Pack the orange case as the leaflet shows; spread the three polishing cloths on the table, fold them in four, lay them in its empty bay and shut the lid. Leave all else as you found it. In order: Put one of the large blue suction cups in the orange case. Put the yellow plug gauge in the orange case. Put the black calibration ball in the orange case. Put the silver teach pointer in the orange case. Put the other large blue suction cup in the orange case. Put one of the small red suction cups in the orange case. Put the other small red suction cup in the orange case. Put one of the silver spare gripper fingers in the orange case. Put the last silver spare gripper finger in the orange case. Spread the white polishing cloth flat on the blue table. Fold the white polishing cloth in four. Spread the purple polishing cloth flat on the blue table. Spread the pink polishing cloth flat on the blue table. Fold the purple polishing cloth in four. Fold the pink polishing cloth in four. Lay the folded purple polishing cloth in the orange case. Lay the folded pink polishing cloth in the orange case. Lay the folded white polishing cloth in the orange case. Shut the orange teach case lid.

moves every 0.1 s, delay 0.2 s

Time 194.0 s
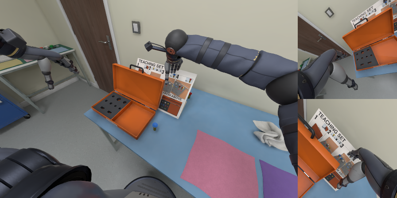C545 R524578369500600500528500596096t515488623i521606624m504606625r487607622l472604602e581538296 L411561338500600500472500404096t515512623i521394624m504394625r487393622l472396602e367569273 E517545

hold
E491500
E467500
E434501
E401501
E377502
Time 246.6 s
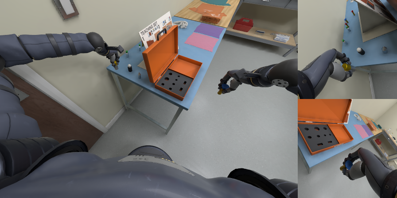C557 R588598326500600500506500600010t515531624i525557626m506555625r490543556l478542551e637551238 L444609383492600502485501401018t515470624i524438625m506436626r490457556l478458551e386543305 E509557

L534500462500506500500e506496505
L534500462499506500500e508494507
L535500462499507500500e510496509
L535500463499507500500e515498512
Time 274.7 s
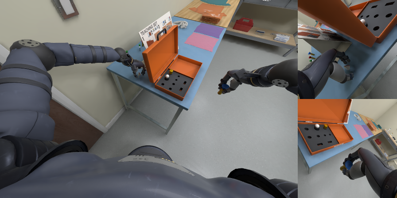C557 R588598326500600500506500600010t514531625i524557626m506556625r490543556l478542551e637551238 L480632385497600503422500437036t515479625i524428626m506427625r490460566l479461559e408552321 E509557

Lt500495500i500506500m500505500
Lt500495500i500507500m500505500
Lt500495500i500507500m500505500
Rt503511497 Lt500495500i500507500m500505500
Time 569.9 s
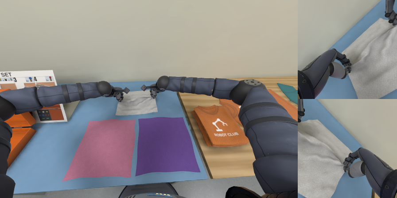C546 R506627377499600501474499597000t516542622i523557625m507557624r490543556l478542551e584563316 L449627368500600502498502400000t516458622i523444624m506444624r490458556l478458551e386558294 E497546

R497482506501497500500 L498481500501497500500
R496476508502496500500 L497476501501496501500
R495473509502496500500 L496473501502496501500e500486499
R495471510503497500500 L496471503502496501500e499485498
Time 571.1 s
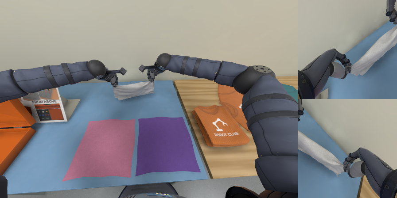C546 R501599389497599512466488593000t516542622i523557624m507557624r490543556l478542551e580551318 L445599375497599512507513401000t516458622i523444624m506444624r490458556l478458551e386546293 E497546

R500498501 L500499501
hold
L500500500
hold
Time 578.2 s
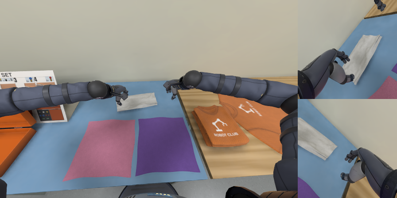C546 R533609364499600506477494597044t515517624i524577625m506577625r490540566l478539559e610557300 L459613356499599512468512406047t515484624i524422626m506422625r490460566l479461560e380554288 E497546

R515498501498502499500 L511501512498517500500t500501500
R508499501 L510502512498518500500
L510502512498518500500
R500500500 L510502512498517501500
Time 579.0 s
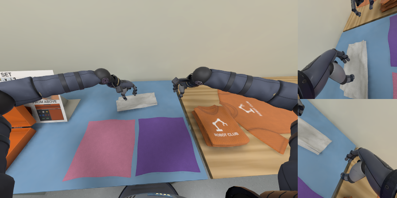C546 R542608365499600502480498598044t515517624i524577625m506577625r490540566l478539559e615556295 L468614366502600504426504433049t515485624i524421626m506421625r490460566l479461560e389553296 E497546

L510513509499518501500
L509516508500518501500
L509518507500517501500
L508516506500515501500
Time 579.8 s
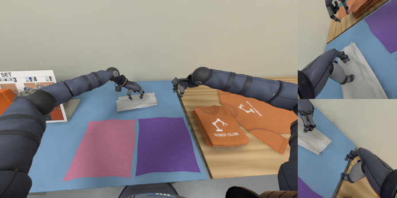C546 R542608365499600502480498598044t515517624i524577625m506577625r490540566l478539559e615556295 L476625373501600500403501475049t515485624i524421626m506420625r490460566l479461560e404566306 E497546

L500518501
L499516500
L500509500
L500504500
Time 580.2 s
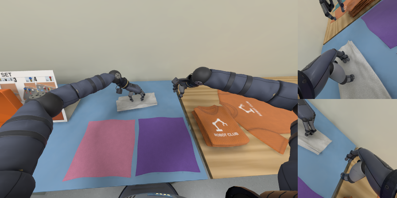C546 R542608365499600502480498598044t515517624i524577625m506577625r490540566l478539559e615556295 L476632373501600500402501479049t515485624i524421626m506420625r490460566l479461560e407570307 E497546

L500503499
hold
L500504500500501500500
Li500501500
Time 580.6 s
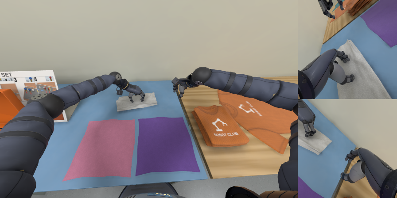C546 R542608365499600502480498598044t515517624i524577625m506577625r490540566l478539559e615556295 L476633374501600501402501479050t515486624i524421626m506420625r490460566l479461560e408571307 E497546

L499503500500500500500t500494500i500503500m500503500r500500499l500500499
Lt500488499i499506499m500505499r500500497l500500497
Lt501484498i499508499m500507499l501500497
Lt501485498i499508499m500507499r500500497
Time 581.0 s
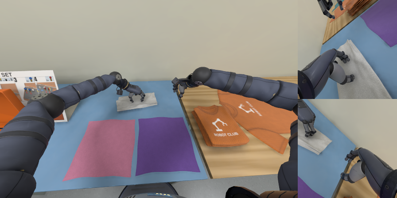C546 R542608365499600502480498598044t515517624i524577625m506577625r490540566l478539559e615556295 L476633374501600501402501479047t515484624i524422626m506422625r490460566l478461559e408571307 E497546

L500503499i500506499m500506499r500500497l501499498
Lt500497500i500504500m500504500l501499498e500497501
Lt499501500r500500497l500500498
Lt499503501r500500497l500500498
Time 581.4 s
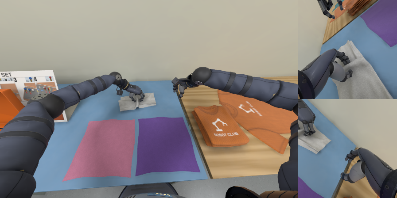C546 R542608365499600502480498598044t515517624i524577625m506577625r490540566l478539559e615556295 L476633373501600501402501479023t516468622i523431624m506430624r490460562l479460556e408572307 E497546

Lr500499498
Lt500503501
Lt500505501i501498501m500498501r500500502l500500502
Lt500508501i501496501m500497501l500501504
Lt500508502m500496501r500501506l500501503
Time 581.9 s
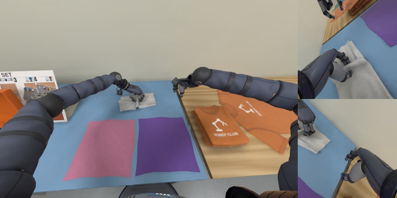C546 R542608365499600502480498598044t515517624i524577625m506577625r490540566l478539559e615556295 L477633374501600501402502479023t515470623i523432625m506431624r490459559l479460553e408571307 E497546

Lt500508501i500496500
Lt499507501i500496500r500499503l500500502
Lr500500502
Lt500506501r500500501
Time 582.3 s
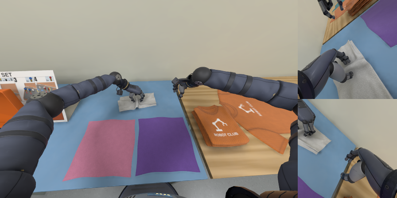C546 R542608365499600502480498598044t515517624i524577625m506577625r490540566l478539559e615556295 L477633374501600501402501479033t515476624i524428625m506428625r490460565l478461557e408570308 E497546

Lt500498500i500501500m500501500l501500501
Lt501491499i500504500m500504499r500499498l501500500
Lt501486497i499507499m500507498r500500497l501499497
Lt501485497i499507499m500507498
Lt501489498i500506499m500505499r500500497
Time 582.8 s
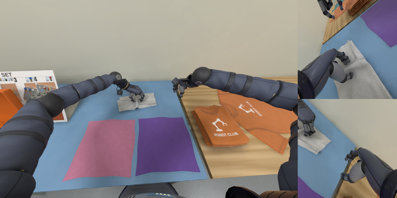C546 R542608365499600502480498598044t515517624i524577625m506577625r490540566l478539559e615556295 L476633374501600501402501479030t515474624i524429625m506430625r490460565l479461559e408570308 E497546

Li500505500m500504500r500500497l500500498
Ll500500498
Lt500497499i500504499m500504499r500500497l500500498
Lt500499500i500503500m500502500l500499498
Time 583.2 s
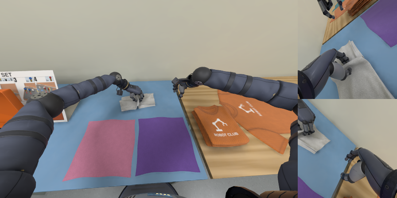C546 R542608365499600502480498598044t515517624i524577625m506577625r490540566l478539559e615556295 L477633373501600501402501479010t516461622i523436624m506437624r490460561l479460555e408571307 E497546

Lt499502501i500501500r500499497l500499498
Lt499504502i500499501m500499501
Lt499504502m500499501r499498499
Lt499504501r499499501l500500501
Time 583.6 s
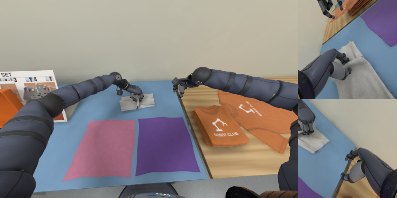C546 R542608365499600502480498598044t515517624i524577625m506577625r490540566l478539559e615556295 L477633373501600501402502479007t516461622i523439624m506439624r490459558l478459552e408571307 E497546

Lr500500502l500501502
Lt500503501r500501503l501501503
Lt500503501r500501503l501501503
Lt500499500i500501500m500501500r500500503
Lt501494498i500503499m500503499r500499500
Lt501490497i500505499m500505498r500499498l500499498
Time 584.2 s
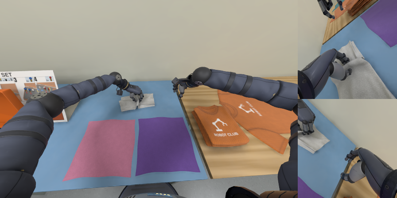C546 R542608365499600502480498598044t515517624i524577625m506577625r490540566l478539559e615556295 L476633373501600501402501479011t515464623i523438624m506438624r490459561l479460555e408571307 E497546

hold
Lr500500497
Lt500496499m500503500r500499497l500499498
Lt500495499i499503500
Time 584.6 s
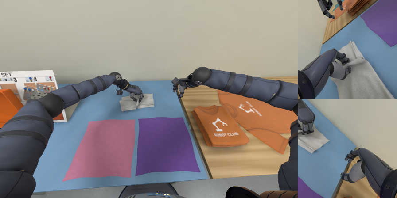C546 R542608365499600502480498598044t515517624i524577625m506577625r490540566l478539559e615556295 L476633373501600501402501479001t516458621i523442624m506442623r490458560l479459554e408571307 E497546

Lr500499498l500499498
Lt500494498i500504499m500503499r500499498
Li500504499m500504499l500500499
Lt501493498
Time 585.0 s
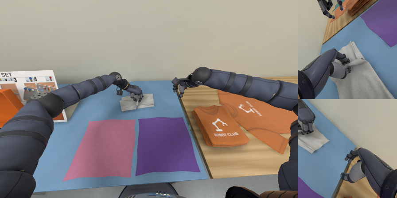C546 R542608365499600502480498598044t515517624i524577625m506577625r490540566l478539559e615556295 L476633373501600501402501479000t516458622i523442624m506443624r490457557l478458552e408571308 E497546

hold
L499501500i499504499
L499499500t500492497m499505498
L499496500i499505498
L499492500
L500486500
L500480500
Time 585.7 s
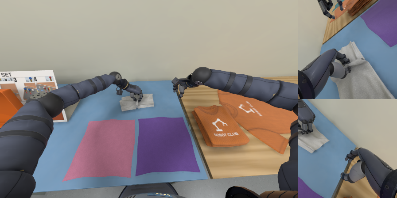C546 R542608365499600502480498598044t515517624i524577625m506577625r490540566l478539559e615556295 L476633373501600500402501479000t516457622i523443625m506443624r490457556l478458551e408570307 E497546

L500475500
L500470500
L499467500500499500500
L497467499500497500500e492480497
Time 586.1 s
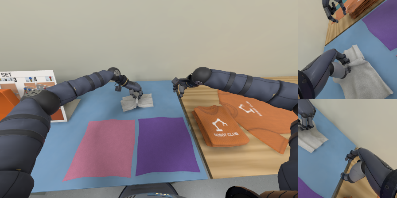C546 R542608365499600502480498598044t515517624i524577625m506577625r490540566l478539559e615556295 L476625373501600501402501479000t516457622i523443624m506444624r490457556l478458551e406567307 E497546

L494467499500494499500e490478497
L491467500500492499500
L489469499500489499500
L486470498500486499500
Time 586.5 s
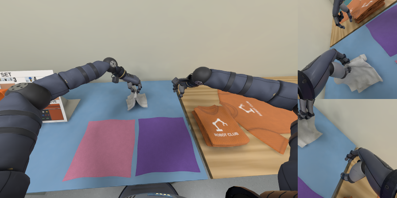C546 R542608365499600502480498598044t515517624i524577625m506577625r490540566l478539559e615556295 L475610373501600501403502475000t516457622i523443624m506444624r490457556l478458551e403558306 E497546

L485474498500485498500
L487478499500486498500
L490484499500489499500
L493488499500492500500
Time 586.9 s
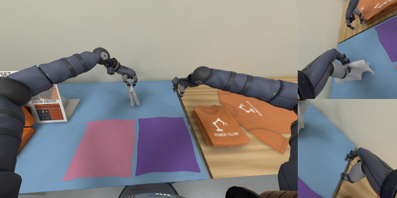C546 R542608365499600502480498598044t515517624i524577625m506577625r490540566l478539559e615555295 L470598373503600502410504457000t516457622i523443624m506444624r490457556l478458551e396551302 E497546

L495492500500495500500
hold
hold
hold
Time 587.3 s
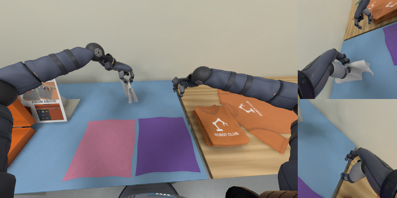C546 R542608365499600502480498598044t515517624i524577625m506577625r490540566l478539559e615555295 L466592373504600502416504446000t515457622i523443624m506444624r490457556l478458551e393547299 E497546

hold
hold
hold
hold
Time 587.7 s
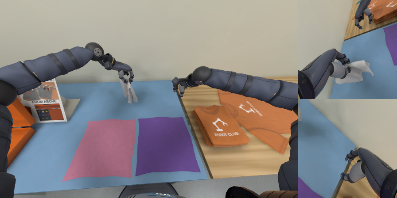C546 R542608365499600502480498598044t515517624i524577625m506577625r490540566l478539559e615555295 L466592373504600502416504446000t515457622i523443624m506444624r490457556l478458551e393547299 E497546

hold
hold
hold
hold
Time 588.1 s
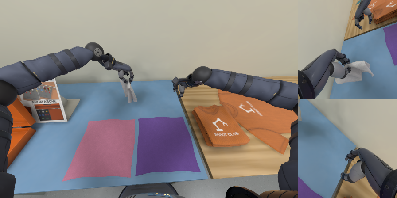C546 R542608365499600502480498598044t515517624i524577625m506577625r490540566l478539559e615555295 L466592373504600502416504446000t515457622i523443624m506444624r490457556l478458551e393547299 E497546

hold
L497500500501498500500
L493500501501496499500
L487499502501493499500
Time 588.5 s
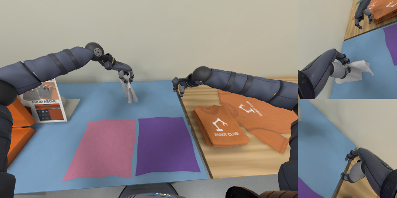C546 R542608365499600502480498598044t515517624i524577625m506577625r490540566l478539559e615555295 L466592373504600502416504446000t515457622i523443624m506444624r490457556l478458551e393547299 E497546

L483500503502490499500e489495491
L479500504502487499500e487492488
L476500505502485499500
L475500505503484499500
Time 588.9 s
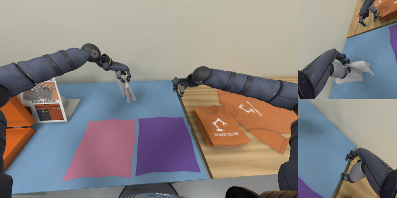C546 R542608365499600502480498598044t515517624i524577625m506577625r490540566l478539559e615556295 L461592374505600505422507438000t515457622i523443624m506444624r490457556l478458551e389547296 E497546

L475500506503484498500
L475500505502484498500
L475500505502485499500
L475500505503485499500
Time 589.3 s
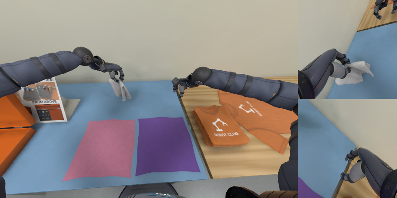C546 R542608365499600502480498598044t515517624i524577625m506577625r490540566l478539559e615556295 L451593376505599510438511422000t515457622i523443624m506444624r490457556l478458551e384545291 E497546

L475501506503484499500e492496490
L475501506503484499500e493496491
L476500505502484499500e494497492
L475500505502484499500
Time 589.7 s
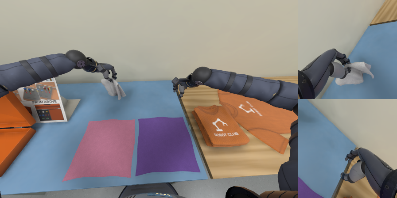C546 R542608365499600502480498598044t515517624i524577625m506577625r490540566l478539559e615556295 L440593379505599514458515410000t515457622i523443624m506444624r490457556l478458551e379544286 E497546

L475500506502485499500
L478500505502486499500
L482500504502488499500
L487500503502491500500
